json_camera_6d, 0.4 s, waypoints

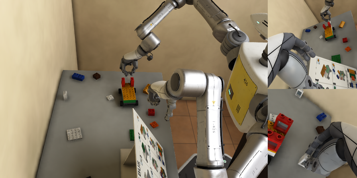R -28 -89 1625, -6 75 66, -100 -7 -1, 10, tips 16 37 134, 25 63 136, 6 64 134, -11 44 65. L 94 68 999, -5 75 66, 48 60 -64, 67, tips 12 -9 134, 25 -92 136, 7 -92 135, -11 -43 71. Base. Camera 1076, 6 -75 -66
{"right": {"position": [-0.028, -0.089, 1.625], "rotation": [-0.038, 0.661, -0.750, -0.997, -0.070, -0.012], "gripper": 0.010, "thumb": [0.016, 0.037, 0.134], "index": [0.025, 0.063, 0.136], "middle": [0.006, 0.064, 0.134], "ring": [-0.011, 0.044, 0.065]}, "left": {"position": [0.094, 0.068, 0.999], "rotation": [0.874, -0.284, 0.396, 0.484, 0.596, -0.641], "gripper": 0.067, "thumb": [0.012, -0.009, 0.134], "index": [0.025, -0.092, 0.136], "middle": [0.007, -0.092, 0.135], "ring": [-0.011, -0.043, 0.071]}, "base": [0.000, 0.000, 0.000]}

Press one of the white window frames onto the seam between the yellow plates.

{"right": {"position": [-0.019, -0.129, 1.555], "rotation": [0.011, 0.657, -0.754, -0.998, -0.037, -0.047], "gripper": 0.000, "thumb": [0.018, 0.060, 0.125], "index": [0.023, 0.048, 0.131], "middle": [0.006, 0.054, 0.130], "ring": [-0.011, 0.045, 0.061]}, "left": {"position": [0.095, 0.067, 0.999], "rotation": [0.874, -0.284, 0.396, 0.484, 0.597, -0.640], "gripper": 0.067, "thumb": [0.011, -0.009, 0.134], "index": [0.025, -0.092, 0.136], "middle": [0.007, -0.092, 0.135], "ring": [-0.011, -0.043, 0.071]}, "base": [0.000, 0.000, 0.000]}
